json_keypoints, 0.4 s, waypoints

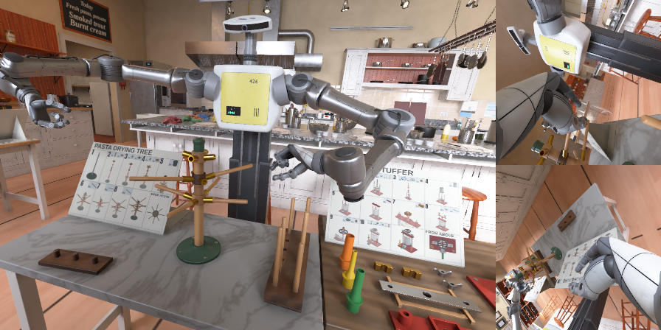R 485 -551 379, -23 97 -3, 32 4 -95, 13, tips 15 30 134, 17 71 136, 7 47 80, -11 43 71. L 428 189 251, -9 -78 -62, 76 35 -55, 12, tips 15 -30 134, 17 -72 136, 7 -46 80, -11 -43 71. Base. Camera 1145 251 471, -94 -20 -27, -23 97 6
{"right": {"points": [512.7, -668.2, 383.2, 479.8, -552.2, 394.8, 490.4, -550.7, 363.4], "thumb": [15.1, 29.6, 133.8], "index": [16.8, 71.0, 135.6], "middle": [7.1, 47.0, 80.0], "ring": [-10.7, 43.3, 71.0]}, "left": {"points": [438.3, 282.4, 326.1, 440.3, 194.7, 242.6, 415.8, 183.2, 260.3], "thumb": [15.3, -30.4, 133.9], "index": [16.5, -71.6, 135.6], "middle": [7.1, -46.3, 79.6], "ring": [-10.8, -43.3, 71.4]}, "base": [0.0, 0.0, 0.000]}

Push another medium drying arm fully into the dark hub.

{"right": {"points": [512.5, -667.8, 383.6, 479.6, -551.8, 395.0, 490.2, -550.4, 363.7], "thumb": [15.3, 29.6, 133.8], "index": [16.8, 70.4, 135.6], "middle": [7.0, 47.1, 80.2], "ring": [-10.7, 43.1, 70.8]}, "left": {"points": [403.7, 346.0, 274.4, 434.8, 249.0, 209.1, 404.1, 240.9, 214.4], "thumb": [14.6, -30.4, 133.7], "index": [16.7, -71.3, 135.1], "middle": [7.1, -46.5, 79.9], "ring": [-10.8, -43.5, 71.3]}}
